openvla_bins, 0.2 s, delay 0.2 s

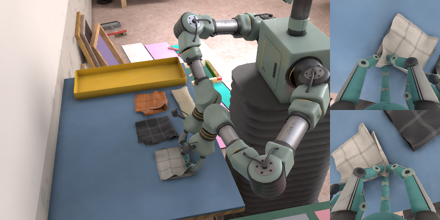R 79 140 1321, -32 78 55, 72 -17 67, 4, tips 0 -10 145, 8 4 145, -9 6 145. L 97 206 1235, -32 78 54, -89 -44 10, 6, tips 0 12 145, 6 -4 145, -12 -6 144. Base. Camera 961, -5 -78 -62

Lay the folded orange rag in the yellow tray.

128 127 129 128 128 128 57 128 128 128 128 128 128 128 128 128 128 128 127 128 128 128 56 128 128 128 127 128 129 128 129 128 128 128 128
